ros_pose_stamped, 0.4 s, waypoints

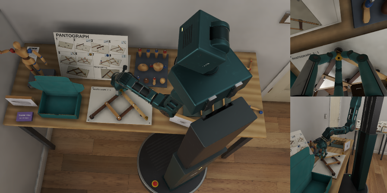R 434 155 853, 0 0 -100, -97 -22 0, 16, tips 0 -15 153, 15 8 152, -14 8 152. Base. Camera -245 355 2328, 36 -19 -92, -48 -88 0
pose: {position: {x: 0.4343, y: 0.1553, z: 0.8529}, orientation: {x: -0.782, y: 0.624, z: 0.001, w: 0.001}}
gripper: {position: 0.0157}
thumb: {thumb_x: 0.0000, thumb_y: -0.0154, thumb_z: 0.1526}
index: {index_x: 0.0146, index_y: 0.0084, index_z: 0.1520}
middle: {middle_x: -0.0141, middle_y: 0.0081, middle_z: 0.1522}
base: {forward: 0.0000, left: 0.0000, turn_left: 0.000}

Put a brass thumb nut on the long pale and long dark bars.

pose: {position: {x: 0.4332, y: 0.1554, z: 0.8515}, orientation: {x: -0.567, y: 0.824, z: 0.002, w: 0.001}}
gripper: {position: 0.0012}
thumb: {thumb_x: 0.0000, thumb_y: -0.0088, thumb_z: 0.1497}
index: {index_x: 0.0065, index_y: 0.0040, index_z: 0.1481}
middle: {middle_x: -0.0058, middle_y: 0.0036, middle_z: 0.1482}
